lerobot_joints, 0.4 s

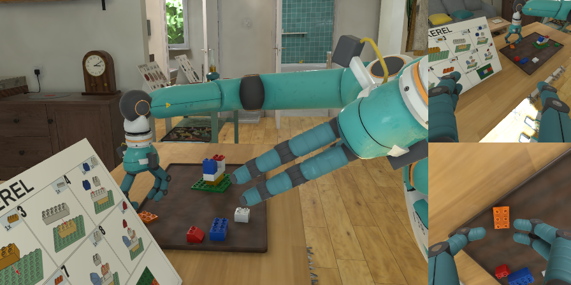R joints 84 70 -53 73 -97 91 -18, 590 -390 45, 0 -1 -100, -77 -64 1, 42, tips 0 -30 130, 12 29 131, -12 29 130. L joints 67 58 -2 139 -96 83 -71, 426 86 281, 42 -70 -58, -86 -51 -2, 126, tips 0 75 145, 12 -74 147, -12 -74 147. Torso joints 397. Base. Camera 590 458 423, -19 -94 -27, -98 20 -3
{"right_j1.pos": 83.6, "right_j2.pos": 69.6, "right_j3.pos": -52.9, "right_j4.pos": 73.2, "right_j5.pos": -96.6, "right_j6.pos": 90.8, "right_j7.pos": -17.9, "right_grip.pos": 33, "right_thumb_x.pos": 0.0, "right_thumb_y.pos": -30.1, "right_thumb_z.pos": 129.6, "right_index_x.pos": 11.5, "right_index_y.pos": 28.9, "right_index_z.pos": 130.7, "right_middle_x.pos": -11.5, "right_middle_y.pos": 28.7, "right_middle_z.pos": 130.4, "left_j1.pos": 67.3, "left_j2.pos": 58.1, "left_j3.pos": -1.9, "left_j4.pos": 138.9, "left_j5.pos": -95.7, "left_j6.pos": 82.6, "left_j7.pos": -70.6, "left_grip.pos": 100, "left_thumb_x.pos": 0.0, "left_thumb_y.pos": 75.1, "left_thumb_z.pos": 145.4, "left_index_x.pos": 11.5, "left_index_y.pos": -74.1, "left_index_z.pos": 146.5, "left_middle_x.pos": -11.5, "left_middle_y.pos": -74.1, "left_middle_z.pos": 146.5, "t1.pos": 397.2, "forward.pos": 0.0, "left.pos": 0.0, "turn_left.pos": 0.0}

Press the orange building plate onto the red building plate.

{"right_j1.pos": 82.3, "right_j2.pos": 69.1, "right_j3.pos": -53.1, "right_j4.pos": 72.8, "right_j5.pos": -97.0, "right_j6.pos": 89.2, "right_j7.pos": -18.5, "right_grip.pos": 33, "right_thumb_x.pos": 0.0, "right_thumb_y.pos": -30.5, "right_thumb_z.pos": 129.7, "right_index_x.pos": 11.5, "right_index_y.pos": 28.6, "right_index_z.pos": 130.5, "right_middle_x.pos": -11.5, "right_middle_y.pos": 28.8, "right_middle_z.pos": 130.3, "left_j1.pos": 67.3, "left_j2.pos": 58.1, "left_j3.pos": -1.9, "left_j4.pos": 138.9, "left_j5.pos": -95.7, "left_j6.pos": 82.6, "left_j7.pos": -70.6, "left_grip.pos": 100, "left_thumb_x.pos": 0.0, "left_thumb_y.pos": 75.2, "left_thumb_z.pos": 145.4, "left_index_x.pos": 11.5, "left_index_y.pos": -74.1, "left_index_z.pos": 146.5, "left_middle_x.pos": -11.5, "left_middle_y.pos": -74.1, "left_middle_z.pos": 146.5, "t1.pos": 397.2, "forward.pos": 0.0, "left.pos": 0.0, "turn_left.pos": 0.0}
